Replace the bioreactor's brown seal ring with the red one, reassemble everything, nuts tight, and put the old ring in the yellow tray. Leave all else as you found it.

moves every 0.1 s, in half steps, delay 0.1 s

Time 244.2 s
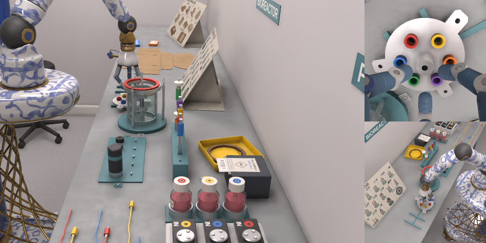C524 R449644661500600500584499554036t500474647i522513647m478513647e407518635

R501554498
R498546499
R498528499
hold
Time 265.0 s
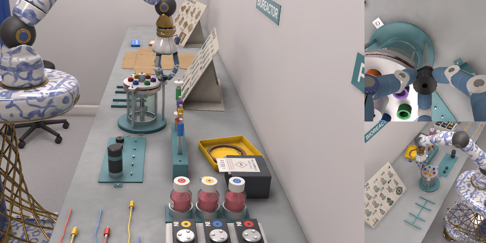C524 R488617614500600500532500405021t500481645i516509646m484509646e417515619

R499502502500622500500
R499500502500622500500e494520541
R499502502498622499500
R499502502498622499500
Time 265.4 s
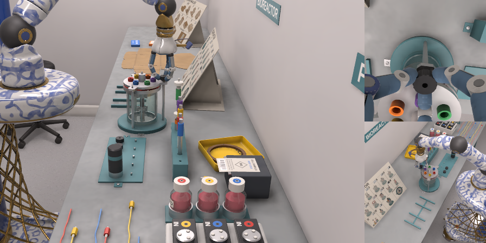C524 R488618614500600501446500416021t500482645i516509646m484509646e416519627

R499500502498618499500
R499502502500600500500
R499500502500576500500
R500500500500544500500
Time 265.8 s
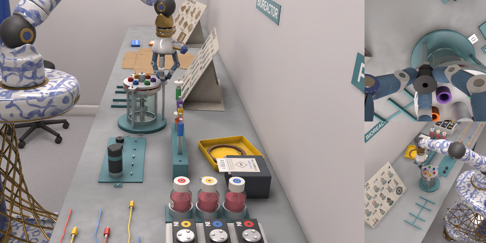C524 R488617614500600501404500473021t500481645i516508646m484509646e416523632

hold
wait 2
Rt500506498i492496496m507495496
Rt500499500i499500500m501500500
Ri501500500m499500500
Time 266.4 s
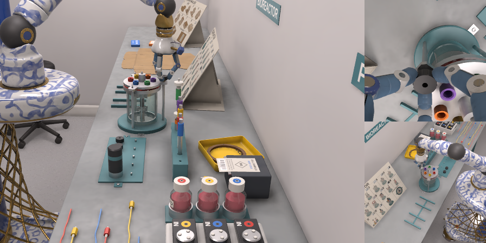C524 R488617614500600501402500480024t500479646i518509647m483510647e416523633

Rt500499500i501501500m499501500
Rt500498500i501501500m498501500
Ri501501500
hold
Rt500501500
R500498500500488500500t500501500i502501500m498501500
R500494500500468500500t500499500
R500492500500438500500i501501500
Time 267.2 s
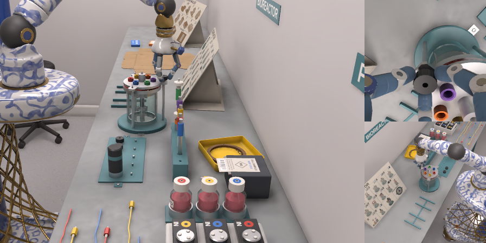C524 R488617614500600501404500474028t500479646i520510647m481511647e415522632

R500492500500406500500m499501500e500482477
R500496500500386500500t500499501i500501500e500480472
R500498500502380501500
R499498497502380501500
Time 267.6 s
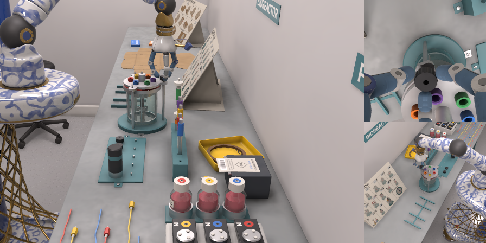C524 R488616614500600500444500417031t500477646i520511647m480512647e416518626

R500498500502382501500
R500498500500380500500
R500500500500380500500
R500500500502380501500e505490473
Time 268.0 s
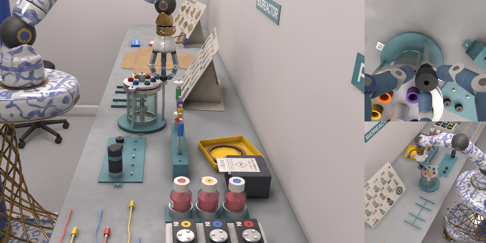C524 R488616614500600500528500404031t500477647i520512647m480512647e417514618

R500500500502380501500
R500500500500382500500
R499498497500380500500
R498498499501380503500
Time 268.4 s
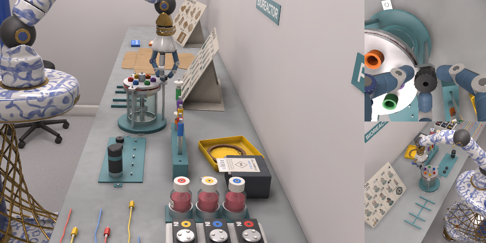C524 R488616614500600500592500460031t500477647i520512647m480512647e418512612

R500500500501380503500
R502500501502380501500
R500500500502382501500
R498500499500382500500
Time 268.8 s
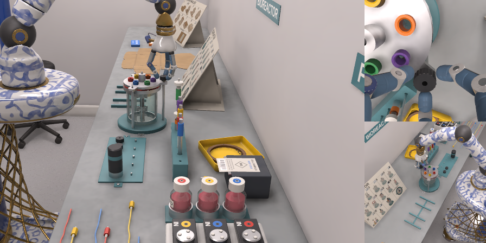C524 R488616614500600500589500546031t500477647i520512647m480512647e419511605

R500500500500380500500e503496479
R500498500502380501500
R500498500502380501500
R500498500500380500500
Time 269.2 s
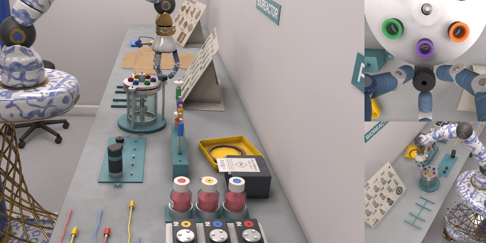C524 R488616614500600500521500598031t500477647i520512647m480512647e420510599

R500500500500380500500
R500500500500382500500
R500500500500380500500
R498500499502380501500
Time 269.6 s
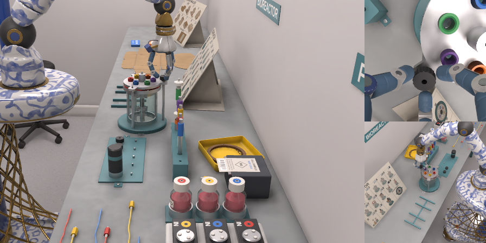C524 R488616614501600500438501579031t500477647i520512647m480512647e422510593

R498500499501380503500e507504476
R500500500500392500500
R500500500500412500500
R501500498500442500500
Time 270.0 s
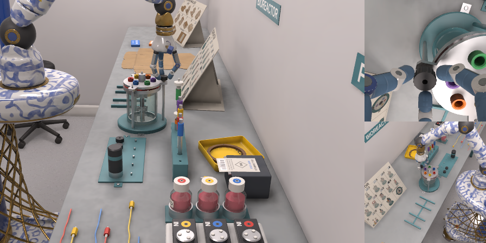C524 R488616614501600500400501508031t500477647i520512647m480512647e423511588

R500500500500474500500
hold
hold
hold
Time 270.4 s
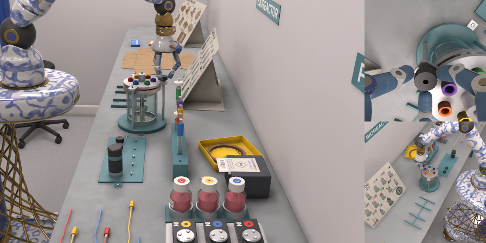C524 R488616614500600500401501489031t500477647i520512647m480512647e423511587

R500502500t500506500i495497500m504497500
R501504498
R501504498t500506500i495497500m505497500
R500504500t500500499i500500499m505497500
R500504500t500504498i495497497m504498498
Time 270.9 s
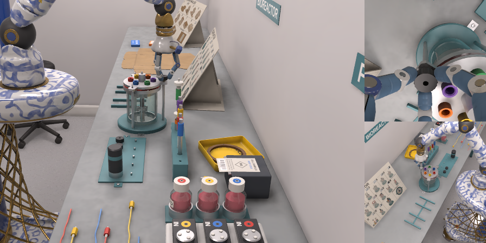C524 R488617614501600500401501490024t500481647i518510648m483510647e424511587

R501504498500504500500t500509496i488493494m509495495
R501502498500528500500t500514494i483490491m514492491
R500500500500558500500t500514494i482490491m516490491
R500500500500588500500
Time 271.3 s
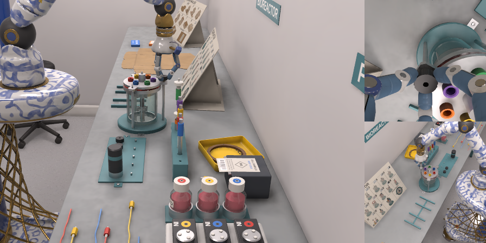C524 R488617614500600500400500503021t500482646i517510646m484509646e423511589

R498500499500610500500t500512495i485491493m514492493
R498500499500618500500t500513494i483490491m515491491
R500500500498622499500m516491491
R500500500498622499500i484490491
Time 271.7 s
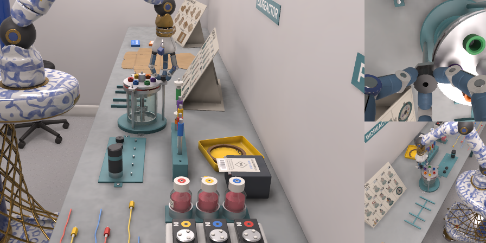C524 R488617613500600500433500574021t500482646i516510646m484509646e422510594

R500500500500620500500e493500535
R500500500500620500500
R500500500498622499500
R500500500498622499500
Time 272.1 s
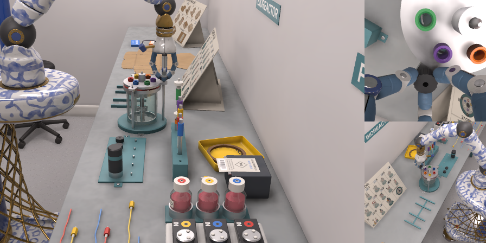C524 R488617614500600500515500599021t500482646i516510646m484509646e420511601

R500500500500620500500
R500500500500620500500
R500500500498622499500
R499500502498622499500
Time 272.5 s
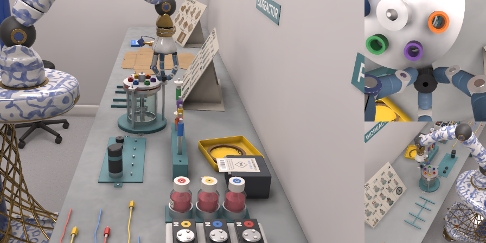C524 R488617614499600500586501550021t500482646i516509646m484509646e420511607

R500500500498622499500e493508535
R500500500499620497500
R500500500499620497500
R500500500500622500500
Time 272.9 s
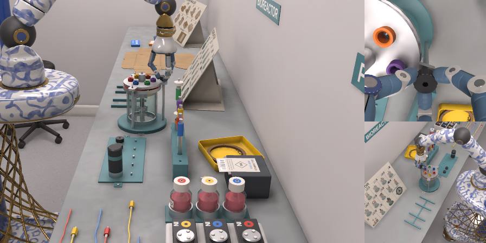C524 R488617614500600500593500464021t500482646i516510646m484509646e418513614

R502500501500622500500
R500500500498620499500
R500500500498620499500e494516541
R500500500498622499500
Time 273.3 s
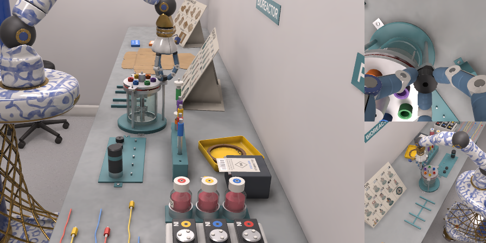C524 R488617614500600500531501405021t500482646i516510646m484509646e417516621

R500500500498622499500
R500500500498620499500
R500500500498622499500
R500500500498622499500
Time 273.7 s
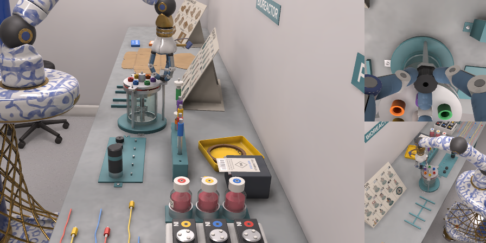C524 R488617614500600500445500416021t500482646i516510646m484509646e416520628

R500500500500618500500
R500500500500598500500
R500500500500574500500e496520526
R500500500500542500500
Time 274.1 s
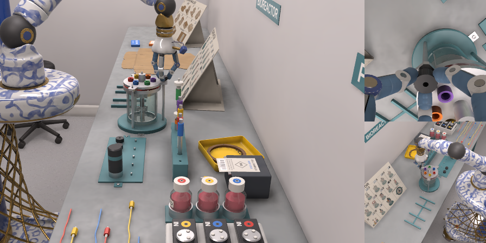C524 R488617614500600501402500479021t500482646i516510646m484509646e415524634

Rt500512495i487491493m513492493
R500500500500502500500t500510496i489492495m511493494
hold
Rt500507497i492494496m508495496
Rt500503499i497498499m503498499
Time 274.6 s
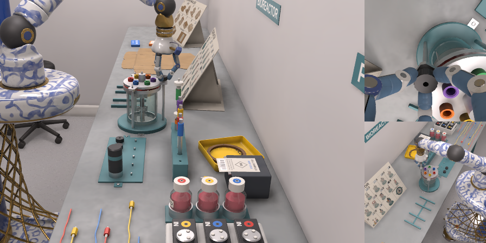C524 R488617614500600501400500491023t500481647i518510647m483509647e415525635

R500498500t500499500i500500499m499500500
Rt500499500i501501500m499501500
Rt500498500i501501500m499501500
Rt500498500i502501500m498501500
Rt500497500i502501500m498501500
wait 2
Rm499501500
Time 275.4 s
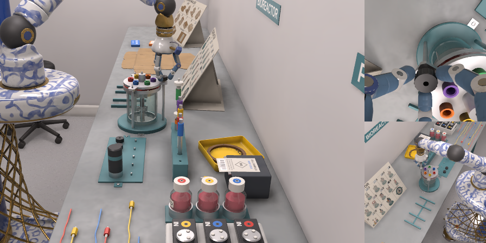C524 R488617614500600501400500491030t500477647i520512647m480511647e415525635

R499500497500496500500
R499498497500478500500t500499500
R500494500500454500500
R500492500500424500500
R500494500500400500500
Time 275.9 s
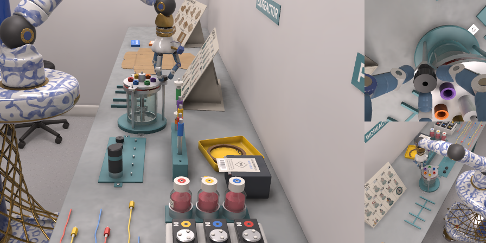C524 R488616614500600501405500468031t500476647i520512647m480512647e415522632

R500496500500390500500
R500498500502386501500
R500498500501386503500e506484471
R501498498500388500500
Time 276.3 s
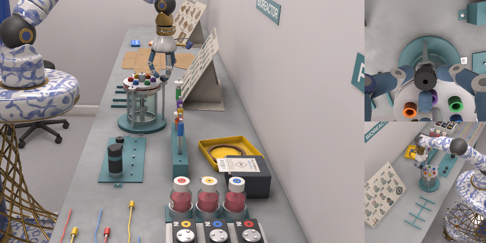C524 R488616614500600501458500409031t500476647i520512647m480512647e416517625

R500500500500388500500
R498500499502388501500
R500500500502386501500
R500500500502386501500
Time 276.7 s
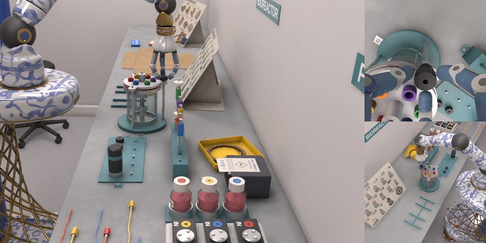C524 R488616614500600500538500408031t500476647i520512647m480512647e417514618

R500498500500388500500e503492476
R500498500500388500500
R499500502501388503500
R498500499501386503500
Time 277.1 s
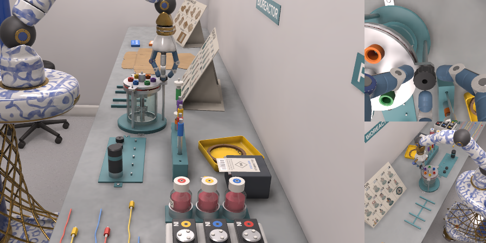C524 R488616614500600500594500466031t500476647i520512647m480512647e418512612

R499500497502386501500
R500498500502388501500
R500498500500388500500
R500500500500386500500
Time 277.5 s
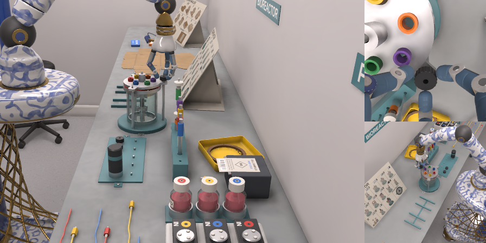C524 R488616614500600500588500547031t500476647i520512647m480512647e419511605

R500500500502388501500e503498479
R500500500502388501500
R500500500500388500500
R500498500500386500500
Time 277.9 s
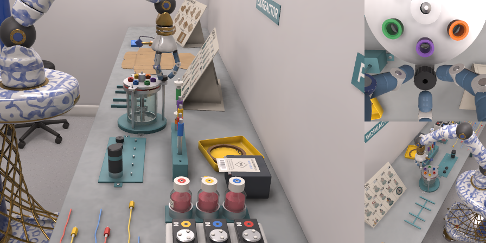C524 R488616614500600500525500597031t500476647i520512647m480512647e420510600

R500498500500386500500
R500500500500386500500
R500500500501388503500
R500500500501388503500
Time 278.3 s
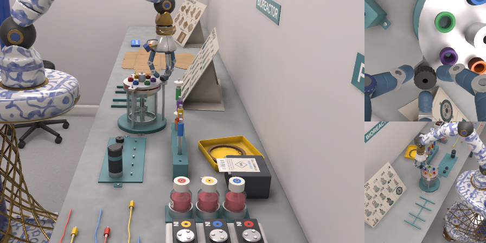C524 R488616614501600500445501583031t500476647i520512647m480512647e421510594

R501500498500388500500
R498500499500390500500e503500479
R498498499502406501500
R500500500502426501500
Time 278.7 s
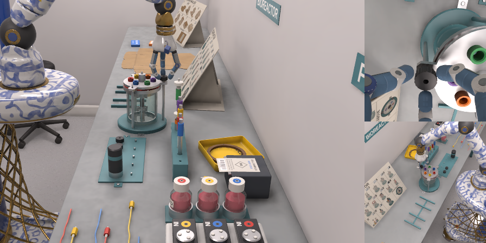C524 R488616613500600500402500518031t500476647i520512647m480512647e423511589

R501500498500458500500
R500500500500486500500
hold
hold
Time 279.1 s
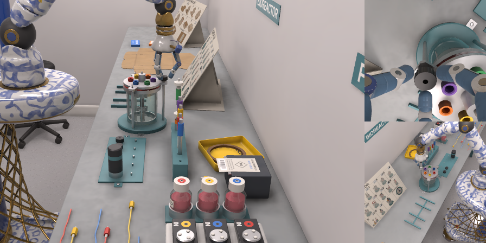C524 R488616613500600500400500492031t500476647i520512647m480512647e423511588

R500502500t500504500i497498500m503498500
R500506500t500506500i495497500m504497500
R500508500t500506500m504497500
R500508500t500506500i495497500m505497500
Rt500503498i496497498m504498498
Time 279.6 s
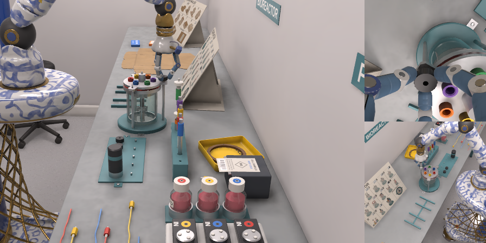C524 R488617613500600500400500492024t500481647i517510647m482510647e424511588

R498504499500504500500t500508496i489494494m510494495
R498502499500528500500t500512493i483491490m516491491
R500502500500558500500t500513493i483491490m516490490
R499502502500588500500t500513494m516491491
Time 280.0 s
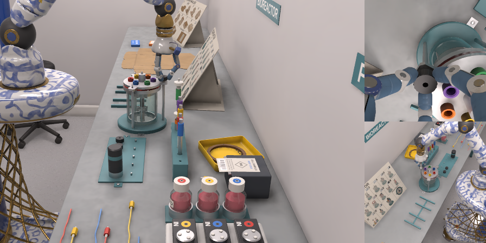C524 R488617613500600500400500506021t500482646i516509646m484509646e423511589

R499500502498608499500i484491491
R500500500498618499500
R500500500500622500500e493498535
R500500500500622500500
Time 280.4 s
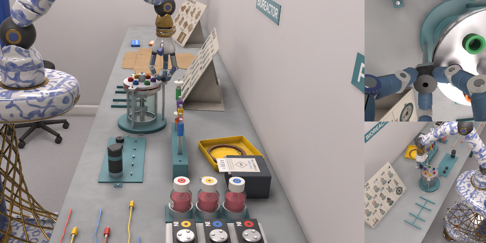C524 R488617613500600500434500575021t500482646i516509646m484509646e422511595

R500502500498622499500
R500502500498622499500
R500500500498622499500
R500502500500620500500
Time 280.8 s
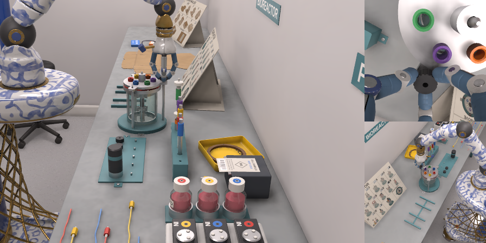C524 R488617614500600500518500598021t500482646i516509646m484509646e420511602

R500502500500620500500
R500502500498620499500
R500502500498622499500e493506538
R500502500498622499500
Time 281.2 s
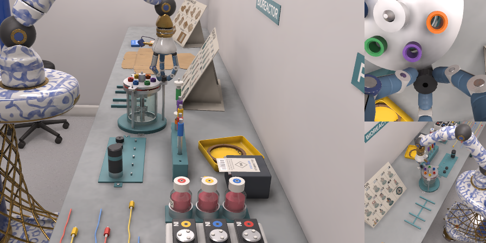C524 R488618614500600499587500548021t500482646i516509646m484509646e419512608

R500502500498622499500i483493491
R500502500498620499500
R500502500501620498500
R500502500501622498500
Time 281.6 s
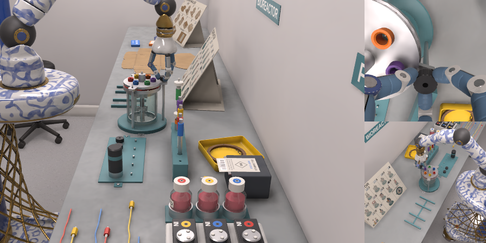C524 R488618614499600500593500462021t500482646i516509646m484509646e418513614

R500502500498622499500
R500502500497620501500e495518539
R501502498498620499500
R501502498498622499500
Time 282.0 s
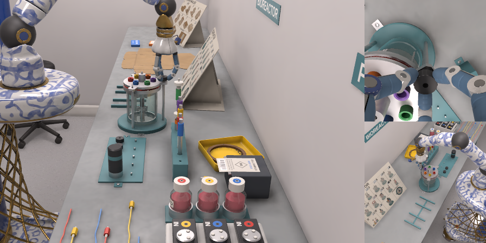C524 R488618614499600500529500404021t500482646i516510646m484509646e417517622

R498502499498622499500
R498502499500622500500
R498502499500622500500e495524539
R500502500498620499500
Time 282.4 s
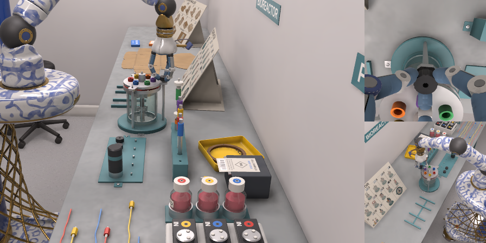C524 R488618614500600501443501418021t500482646i516510646m484509646e416521629

R500502500498616499500
R498502499498600499500i484491491
R500502500500576500500
R500500500500542500500
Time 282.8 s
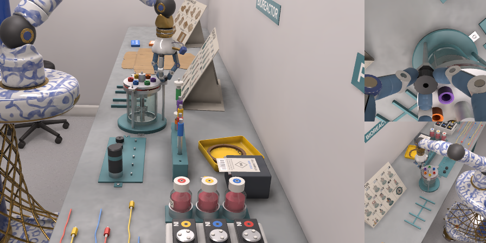C524 R488618614501600500402501482021t500482646i516510646m484509646e415525635

hold
hold
hold
Rt500506497i491495496m508495496
Rt500499500i499500500m501500500
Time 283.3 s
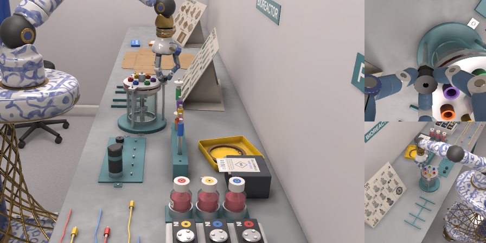C524 R488618614501600501400501493023t500481646i517510647m483510646e415525635

Ri501500500m499500500
Rt500499500i501501500m499501500
Rt500498500i502501500m498501500
Rt500497500m498501500
Ri502501500m498501500
hold
Rt500499500
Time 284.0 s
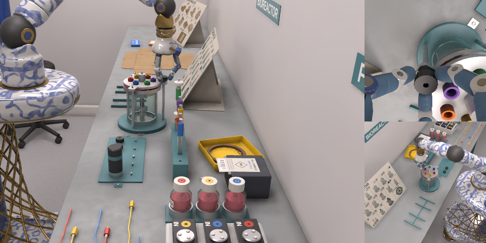C524 R488618614500600500400500493030t500478646i520512647m480512646e415525635

Rt500499500
R498498499500490500500
R498494499500468500500t500499500
R498494499500438500500
R500494500502410501500
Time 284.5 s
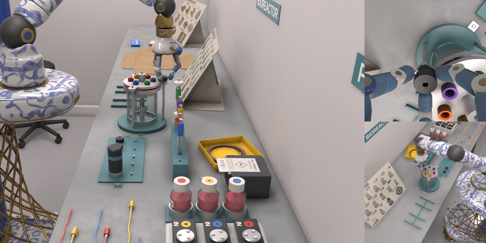C524 R488617614501600500403501477031t500477646i520512647m480512646e415523633

R500494500501394503500e502480473
R500496500500388500500
R500500500500386500500
R501500498502386501500
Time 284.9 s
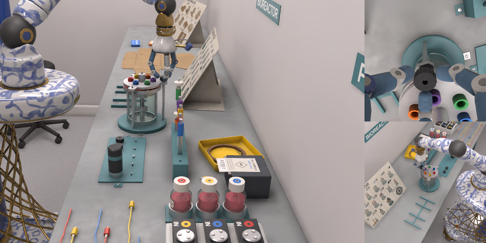C524 R488617614500600500446500416031t500476646i520512647m480512646e416519627

R500498500502386501500
R500498500500386500500
R498500499500388500500e504488474
R500500500502388501500
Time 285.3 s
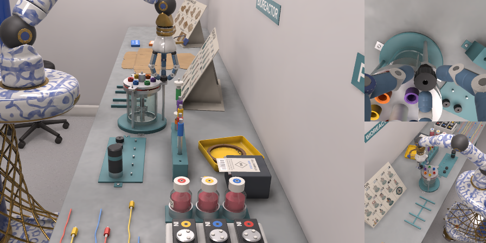C524 R488616614500600500527500404031t500476646i520512647m480512646e417515620

R500500500501386503500
R500498500502386501500
R500498500502386501500
R500500500500388500500
